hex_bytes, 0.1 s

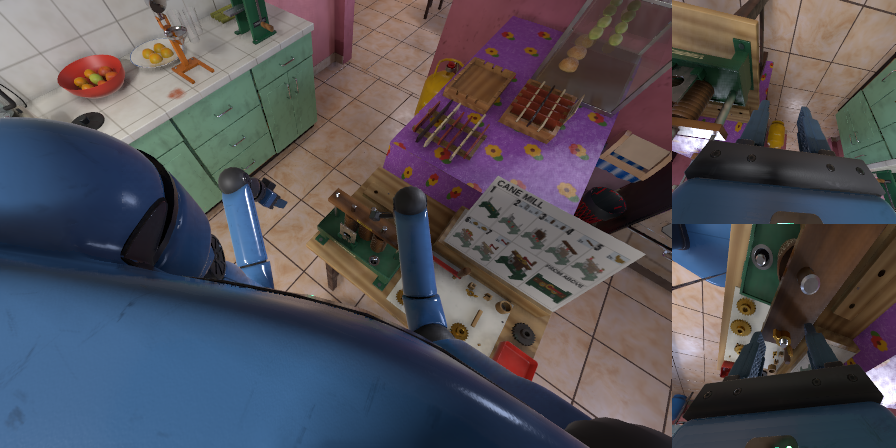R 219 714 306, 20 98 -2, 9 0 100, 56. L -199 717 455, 27 90 33, -78 1 63, 41. Base. Camera 1731, 0 89 45, 100 0 0

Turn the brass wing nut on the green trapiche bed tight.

800800800800800800684800800800800800800910800800800
